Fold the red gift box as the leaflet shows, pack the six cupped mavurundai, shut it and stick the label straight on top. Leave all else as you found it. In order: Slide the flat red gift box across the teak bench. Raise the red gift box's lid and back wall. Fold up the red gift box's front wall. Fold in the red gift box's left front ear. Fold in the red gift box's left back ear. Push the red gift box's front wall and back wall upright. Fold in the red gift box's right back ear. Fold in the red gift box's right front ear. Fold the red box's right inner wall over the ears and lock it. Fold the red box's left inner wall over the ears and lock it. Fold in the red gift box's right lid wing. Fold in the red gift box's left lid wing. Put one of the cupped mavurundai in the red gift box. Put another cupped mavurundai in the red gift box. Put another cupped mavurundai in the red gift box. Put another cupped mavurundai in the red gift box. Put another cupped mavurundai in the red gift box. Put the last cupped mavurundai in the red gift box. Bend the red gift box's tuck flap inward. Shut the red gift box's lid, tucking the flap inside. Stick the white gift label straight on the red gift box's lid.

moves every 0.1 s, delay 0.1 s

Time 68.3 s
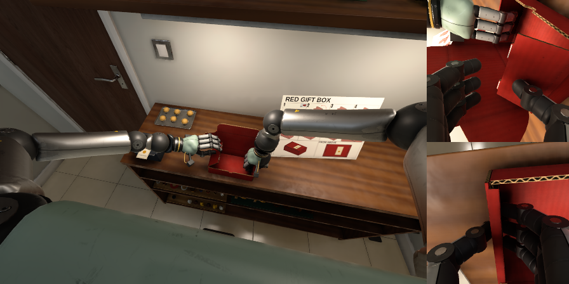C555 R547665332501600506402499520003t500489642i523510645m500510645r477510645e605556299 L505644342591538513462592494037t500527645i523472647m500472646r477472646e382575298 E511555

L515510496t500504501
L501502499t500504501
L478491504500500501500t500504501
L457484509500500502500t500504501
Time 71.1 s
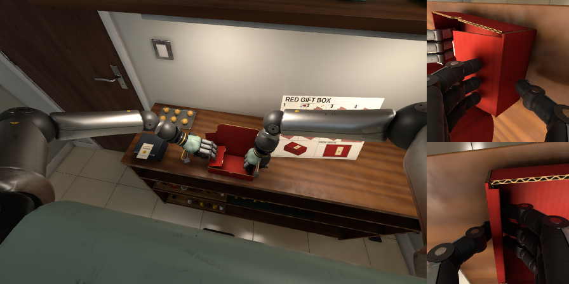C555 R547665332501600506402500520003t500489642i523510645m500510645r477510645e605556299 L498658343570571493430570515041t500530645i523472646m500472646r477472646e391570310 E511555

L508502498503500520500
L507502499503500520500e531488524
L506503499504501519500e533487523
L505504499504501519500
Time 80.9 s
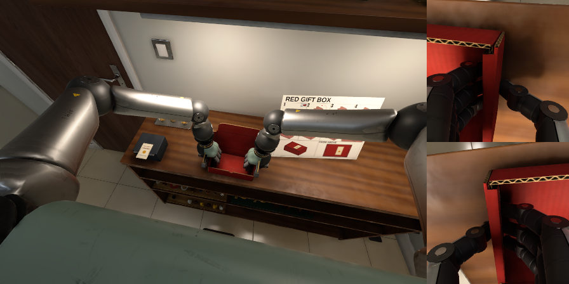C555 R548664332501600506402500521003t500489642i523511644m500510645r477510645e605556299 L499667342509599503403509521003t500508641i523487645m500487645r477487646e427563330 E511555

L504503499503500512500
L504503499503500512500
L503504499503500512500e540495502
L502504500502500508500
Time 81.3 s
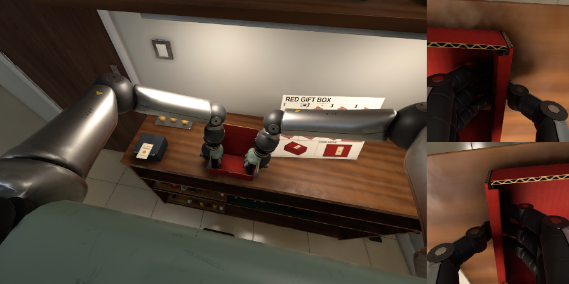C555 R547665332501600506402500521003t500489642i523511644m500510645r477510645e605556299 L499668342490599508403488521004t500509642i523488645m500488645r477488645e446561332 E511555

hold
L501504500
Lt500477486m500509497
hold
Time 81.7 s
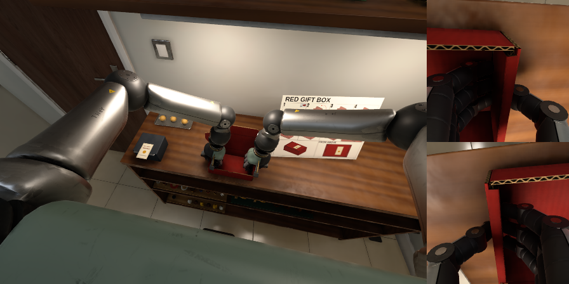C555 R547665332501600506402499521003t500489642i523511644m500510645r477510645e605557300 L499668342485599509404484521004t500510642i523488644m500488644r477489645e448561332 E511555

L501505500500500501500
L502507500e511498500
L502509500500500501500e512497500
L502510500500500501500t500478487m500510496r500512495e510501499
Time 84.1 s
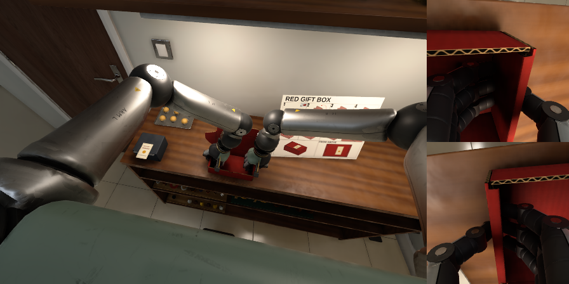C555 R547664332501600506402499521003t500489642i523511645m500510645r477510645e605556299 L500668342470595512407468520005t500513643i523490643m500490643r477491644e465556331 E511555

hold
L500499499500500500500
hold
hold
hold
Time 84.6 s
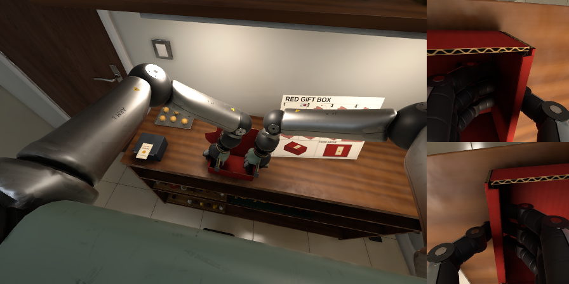C555 R547664332501600506402499521003t500489642i523511645m500510645r477510645e605556299 L500668341470595511407468521005t500513643i523490644m500490643r477491644e464556331 E511555

hold
Lt500485493i500505498m500505498r500506498
Lt500499500i500501500m500501500r500501500
Lt500501500i500499500m500499500r500499500
hold
Lt500500499i500499500m500499500r500499500
L499500500t500500499i500498500m500498500r500499500
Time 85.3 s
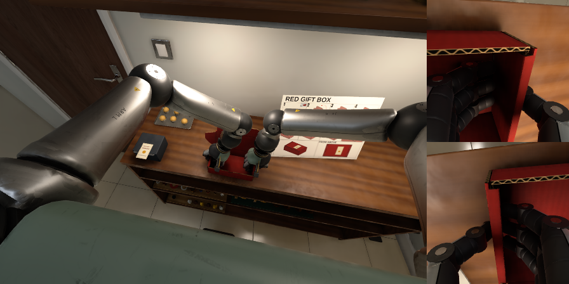C555 R547664332500600506402499521003t500489642i523511645m500510645r477510645e605556299 L500668341470595511407468521009t500516644i523489644m500489644r477490644e464556331 E511555

Lt500502499i500496500m500497500r500497500
Lr500496500
Lr500497500
Li500497501r500499500
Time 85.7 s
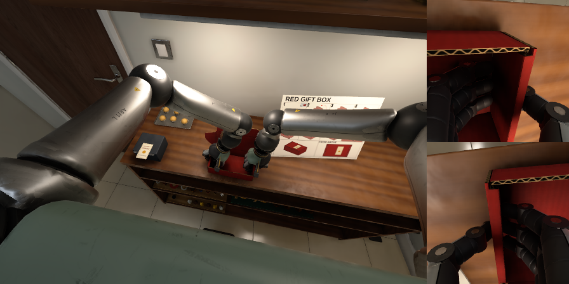C555 R547664332500600506402499521003t500489642i523511645m500510645r477510645e605556299 L500668341470595511407468520013t500517643i523486643m500487644r477487644e464556331 E511555

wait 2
L499501500500500497500m500501500
L498503500499500491500i500497501
L497502500497500486500
L496498501496500484500
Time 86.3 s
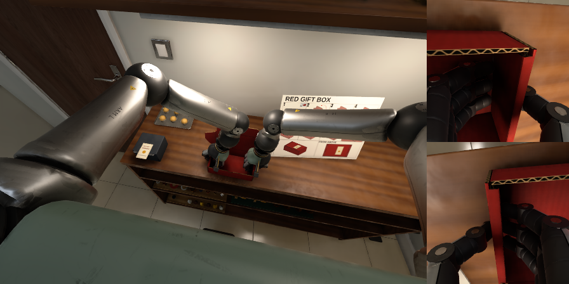C555 R547664332500600506402499521003t500489642i523511645m500510645r477510645e604556299 L500669342478597510405476521013t500518643i523487643m500487644r477486644e454555332 E511555

L497494500496500483500i500495502
L498492500496500483500i500498501
L498493500497500487500t500501501i500501501m500498501r500499501
L499496500499500493500t500502501i500499501m500496502r500496502
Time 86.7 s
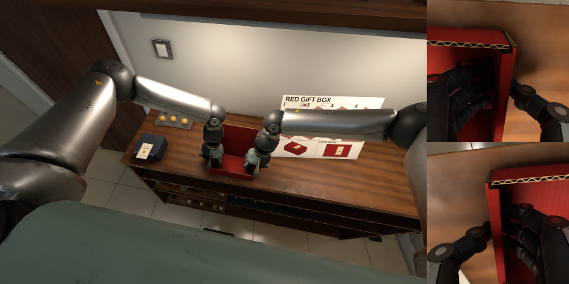C555 R547664332501600506402499521003t500489642i523511645m500510645r477510645e605556299 L500667342499600505402498521013t500518643i523483644m500487644r477486644e439554333 E511555

Lt500503501i500499501m500495502
Li500498501m500496502r500496501
Lt500502501i500498501m500497501r500497501
Rt500513494i500495498m500492497r500492497 L500498499t500504501i500495501m500495501r500495501
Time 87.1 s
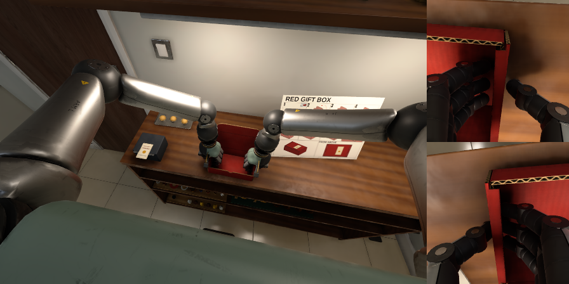C555 R547664332501600506402499521003t500489642i523511645m500510645r477510645e605556299 L500666342505600504402504521019t500520644i523483646m500483646r477483646e434554332 E511555

R502506497t500501500i500499500m500499500r500499500 L500495499t500506501i500494501m500494501r500494501
R502505497t500499500i500501500m500501500r500501500 L500488500499500500500m500495500
L499478500m500497500r500497500e499484501
R501502498t500500499i500501500m500501500r500501500 L499470500498500500500
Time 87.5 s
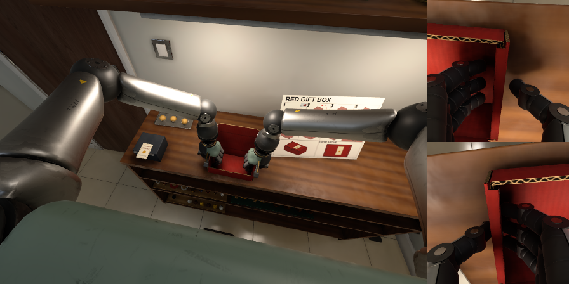C555 R547665332501600506402499521006t500488643i523512645m500512646r477512646e605556299 L500664342506600504402505521029t500524645i523477647m500477647r477477647e433553332 E511555

R501499497t500499500i500501500 L499469499498500501500
R500497498t500496500i500504500m500504500r500504500 L510476495
Rt500489501i500510501m500511500r500511500 L534493487501500503500
R501498499t500486501i500510501 L546515483504500502500
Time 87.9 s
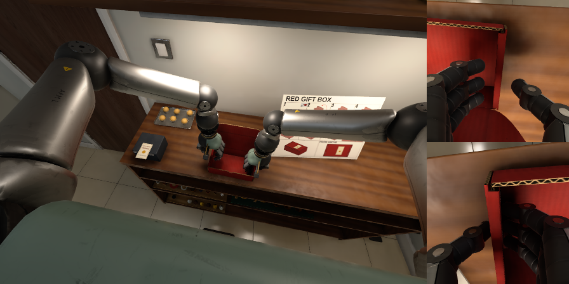C555 R548665331501600505402500521011t500485643i523514645m500514646r477514646e605556299 L503651341505600502402504521031t500526645i523476647m500476647r477476647e438545333 E511555

R502498499t500490502m500508501r500508501 L540537485508500496500e536528500
R501492499500500501500t500495502i500504501 L522542490508500493500e513530498
R498480499499500502500t500499501 L507530494505500495500e503523498
R498471498498500503500 L499517498e500512499
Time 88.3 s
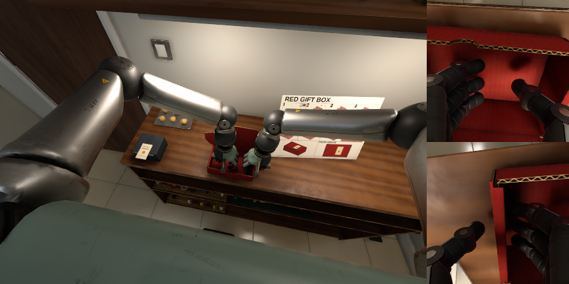C555 R547664331500600505402499521031t500475644i523523646m500523646r477523646e604556298 L516664336508599510403505522031t500526645i523476647m500476647r477476647e447554332 E511555

R499468498498500504500 L498513500
R505471497502496506500 L499511499
R512480495508486511500 L499511499
R518487493513479515500
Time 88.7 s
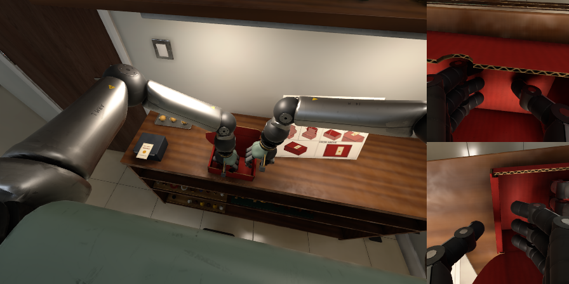C555 R549651331494600505402493518031t500475645i523524647m500524647r477524647e613549295 L518668336509599512403507522031t500525644i523476646m500476647r477476647e449557333 E511555

R521488492515477517500
R520488492515476517500
R519488493516476517500
R519488494516476517500e529503444 Lt500501501i500499501
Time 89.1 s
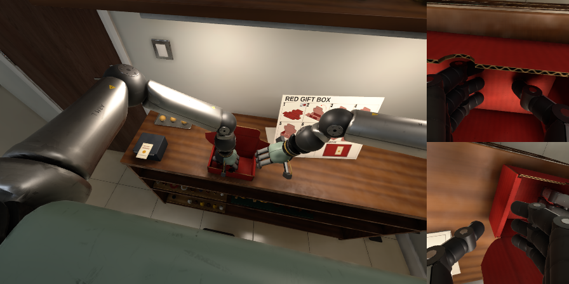C555 R555645328467592518406470482031t500475645i523524647m500524647r477524647e634550272 L517668337509599512403506522032t500526644i523477646m500476647r477476647e448557333 E511555

R518489494515476516500 Lt500496499i500501500m500502499r500503499
R517491501517477515500 Lt500492498i500503500m500504499r500505499
R515496513520477513500 Lt500489497i500505499m500506498r500506498
R511500525522479509500 Lt500488497m500506499r500505499
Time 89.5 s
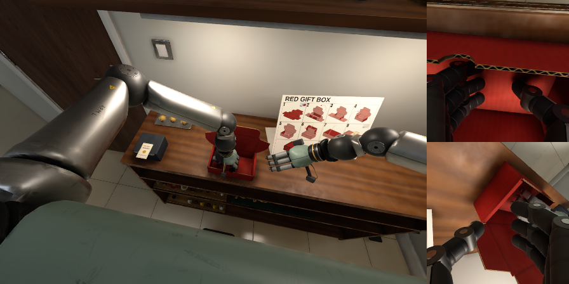C555 R563640327438575522429459443031t500475645i523524647m500524647r477524647e644552252 L517668337509599512403506522030t500526644i523476645m500478646r477478646e448557333 E511555

R508504533523480507500 L497509499500500499500i500505500m500503499
R497506533520484505500 Lt500497500i500502501m500500501r500499500
R477507525513491502500 L495508499t500502502i500500502m500497501
R470506515507496501500 Lt500505503i500499503m500496501r500496501
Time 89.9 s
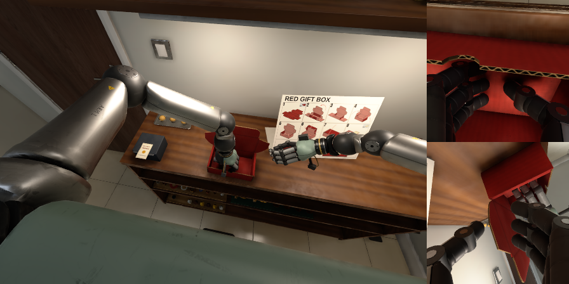C555 R566641339423560523454475415031t500475645i523524647m500524647r477524647e640556257 L517669336511599511403508521015t500515641i523480643m500482645r477482645e447558333 E511555

R482502506 Lt500506503i500498503
R496499501501500500500 Lt500507503m500497501r500497501
R500499499 Lt500508503
Li500497503
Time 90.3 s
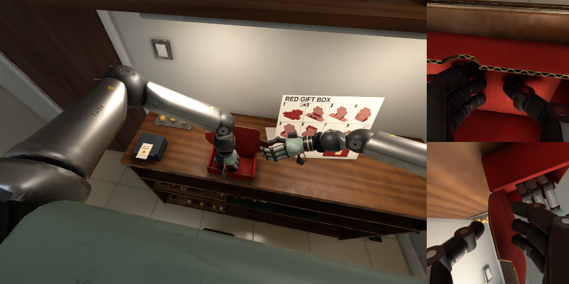C555 R558642343421557524458480411031t500475645i523524647m500524647r477524647e638559262 L518669336511599511403509521019t500515642i523480644m500479646r477479646e447558333 E511555

R498500500 Lt500508503m500499500r500499500
Lt500508503
R497500501 Lm500499500
R497500501 Lt500509503r500499500
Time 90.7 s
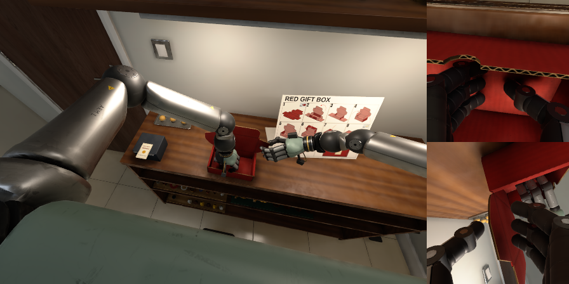C555 R558642343421557524458480411031t500475645i523524647m500524647r477524647e638559262 L518669336511599511403508521021t500516642i523481644m500477646r477478646e447558333 E511555

hold
hold
R495498490498503501500e503497495 L494510499
R492497479496506502500
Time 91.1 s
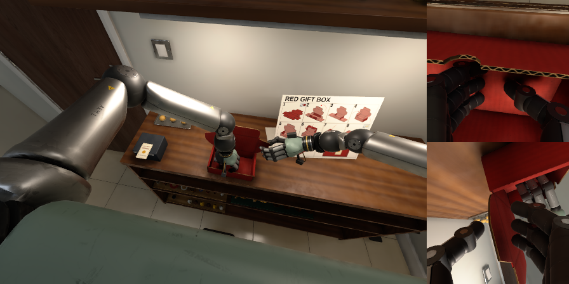C555 R558642343421557524458480412031t500475645i523524647m500524647r477524647e638559262 L518669336511599511403508521021t500516642i523481644m500477646r477477646e447558333 E511555

R490498475493509503500 L494511499
R488499477491513505500 Li500496502
R481499483488516508500t500501500
R475496490486518510500
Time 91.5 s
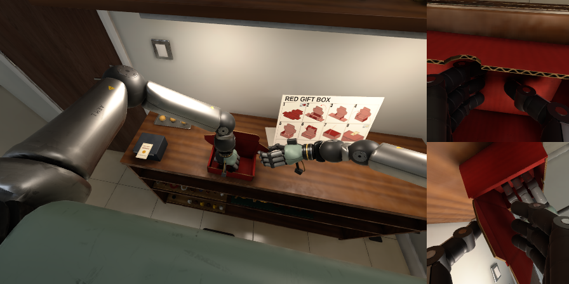C555 R554642335423556530448470420034t500472645i523524647m500524647r477524647e641559255 L518669336511599511403508522022t500517642i523481644m500477646r477477646e447558333 E511555

R472494498488518510500t500503499
R473495504490517510500t500504499
R475496511493517510500t500505499
R477497516495518511500
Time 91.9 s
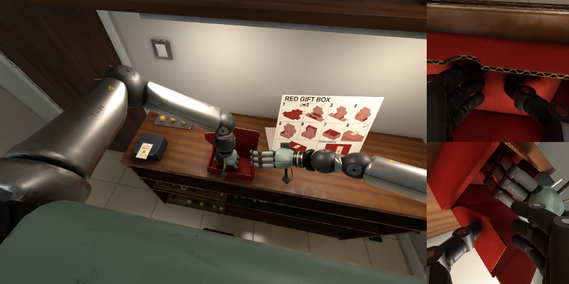C555 R544640333424551540435448444034t500472645i523524647m500524647r477524647e641564253 L518669336511599511403508522021t500516642i523481644m500477646r477477646e447558333 E511555

R481497520497521510500t500505499
R486498522499522509500e492518508
R494499517500514506500
R499500511
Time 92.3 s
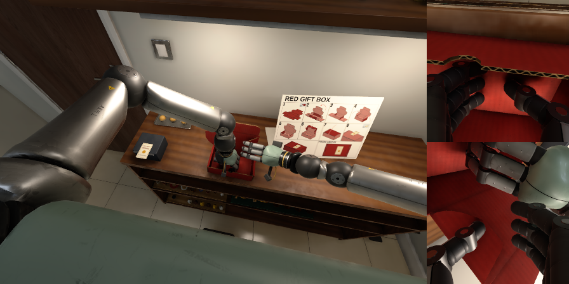C555 R537639342432543559431435468030t500476644i523524647m500524647r477524647e638571256 L518669336511599511403508521021t500516642i523481644m500477646r477477646e447558333 E511555

R501500508
R501499507t500499501
R500499505t500498501
R499500501500499499500t500497501
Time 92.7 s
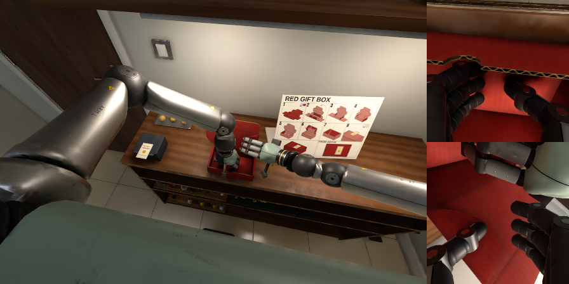C555 R538639345434542562431434471028t500478644i523524647m500524647r477524647e637572257 L518669336511599511403508521021t500516642i523481644m500477646r477477646e447558333 E511555

R500500490500494497500
R501501480501488495500t500496501
R507501477502484493500t500496501
R513501480503481491500t500496501 L495509499
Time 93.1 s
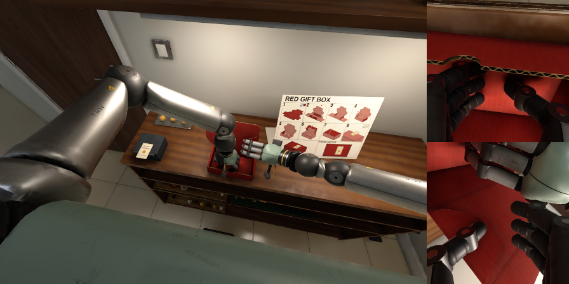C555 R538639340429545555431438462030t500476645i523524647m500524647r477524647e640569255 L518669336511599511403508521021t500516642i523481644m500477646r477477646e448558333 E511555

R519501486505479489500 L495500499
R522502490506480489500 L494488499500501502500
R524501489506484491500t500499500e505484495 L494469499497501504500
R521500485503491494500t500501500e505486492 L492454498494502506500t500503501i500498501m500499500r500499500
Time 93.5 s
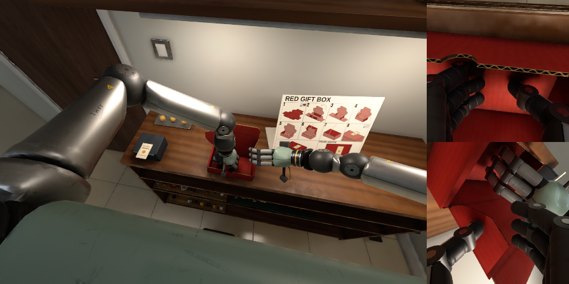C555 R546640334424551539436450441033t500473645i523524647m500524647r477524647e641563252 L517667336509599511403507522028t500522644i523478646m500477646r477477646e447556332 E511555

R509498477491503493500 L481454498494508500500
R494496471478513491500 L468462500495515491500
R485496471473518489500 L457472502495520483500t500501500
R482497475473519488500 L453478504497522478500
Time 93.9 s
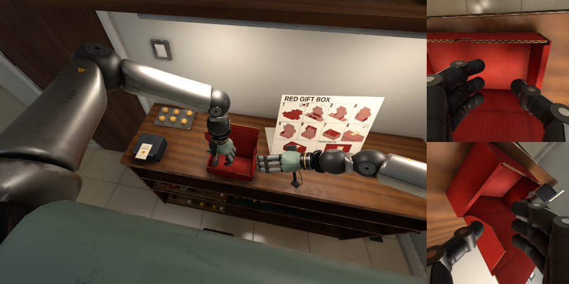C555 R550640325430564533430450449032t500474645i523524647m500524647r477524647e642558249 L509649336511599502406510533031t500525645i523476647m500476647r477476646e433545333 E511555

R475499486475518484500 L458485507502523476500e415500466
R470502498476517480500 L464489509506523476500
R467506508479515479500 L469492511509522477500
R466509514482514479500 L471495512510520477500
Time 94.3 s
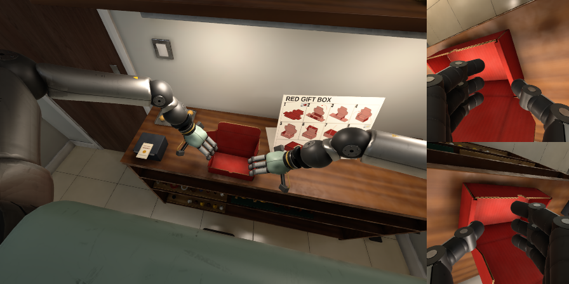C555 R542640318456588519410457489032t500474645i523524647m500524647r477524647e636553269 L493641339543590495431537562032t500525645i523476647m500476647r477476646e397545319 E511555

R468517520486514478500 L476498516512520478500
R470528528491514477500 L483499522515521478500
R481540526499511483500 L494502529518521480500
R495549520508507494500 L505505536520521482500
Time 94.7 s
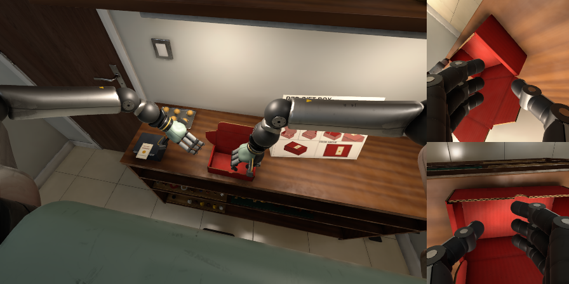C555 R530649327490599505402489516032t500474645i523524647m500524647r477524647e603552300 L483639346569572492468540586032t500526645i523476647m500476647r477476646e383550306 E511555

R504543511509503500500 L522506528517516487500
R506529502505501501500 L539506512512510492500e527512522
R502517499 L533505500506504496500
R499513498 L514502497502501498500
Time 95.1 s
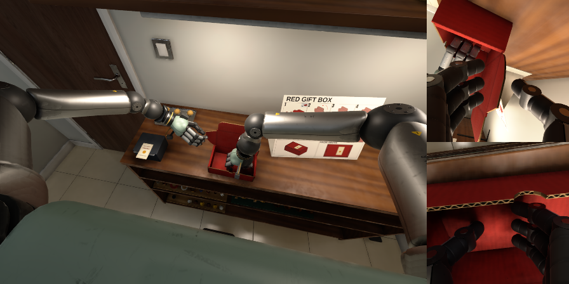C555 R529666332496599514403493522032t500474645i523524647m500524647r477524647e595562302 L491642357580559489497522598032t500526645i523476647m500476647r477476646e391555313 E511555

R498512498
hold
hold
Ri500502501
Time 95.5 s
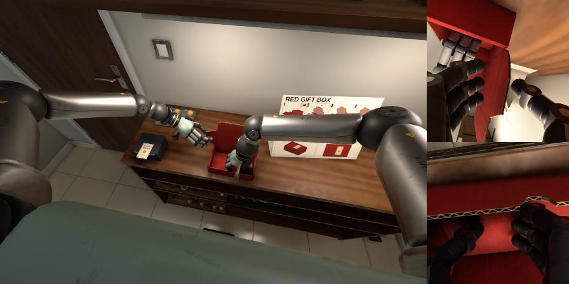C555 R529667334497599515403494522032t500474644i523523646m500524647r477524647e595563304 L494643358581557490499520598032t500526645i523476647m500476647r477476646e393557316 E511555

L502500500
hold
L500499497
Ri500503502 L498499488498497500500
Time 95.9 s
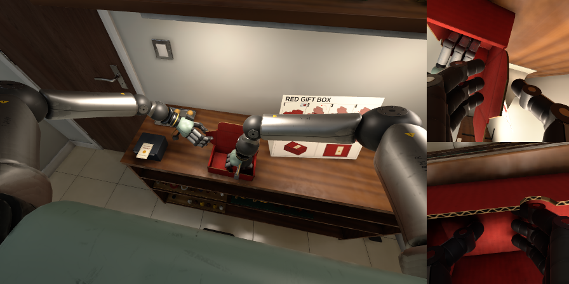C555 R529667334497599514403494522032t500474644i523523646m500524647r477524647e594563304 L495643358581558490498520598032t500526645i523476647m500476647r477476646e393557315 E511555

L497499479495494500500
L498500474492491500500
L502500474488487499500
Rt500501502i500504502 L510498478485484498500
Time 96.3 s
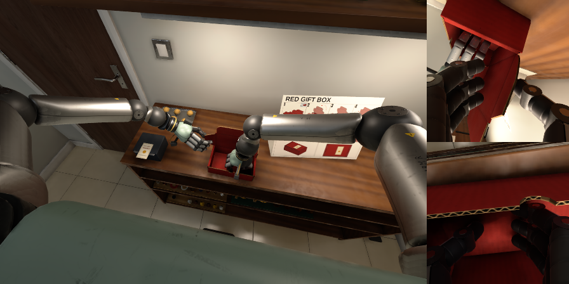C555 R529667334497599514403494522032t500474644i523523646m500524647r477524647e595563304 L494643350582557493490526596033t500527645i523476647m500476647r477476646e388558311 E511555

L518496483484483497500
L524495488485482496500t500496499
R499512498i500505502 L527495493487482495500e504511501
L528496499489483494500t500495499
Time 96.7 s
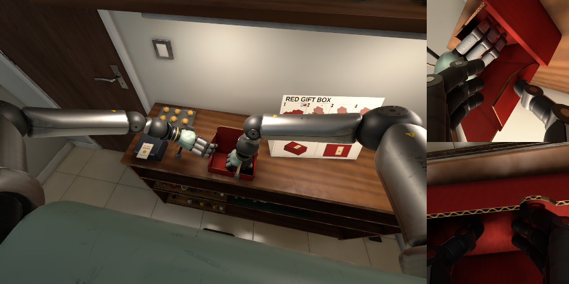C555 R529667334497599514403494522032t500474645i523523646m500524647r477524647e595563304 L500642343585553502468548582034t500528645i523476647m500476647r477476646e384562306 E511555

R499512498501500502500t500501501 L527497505491482493500
L525498511494479492500t500495499
Ri500505502 L520498514496479492500
Ri500506502 L513499512498487495500
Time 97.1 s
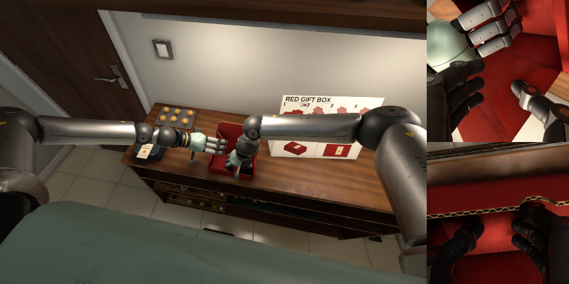C555 R529667334497599514403494522032t500474645i523523646m500524647r477524647e594563304 L511640347586545523451563561030t500524644i523476647m500476647r477476646e388571307 E511555

L505499510
L503500509500499500500
L502500508t500501501
Lt500502501
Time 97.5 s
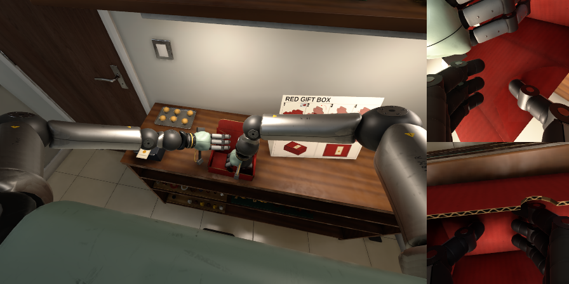C555 R529667334497599514403494522031t500475645i523523646m500524647r477524647e594563304 L513640351585543529448565556028t500522644i523476647m500476647r477476646e389572308 E511555

L500499500501502500500t500503501
Ri500506503 L495500490501507502500t500504501
L488501483502512504500e492486498
Rt500500501 L482501484505517506500t500504501
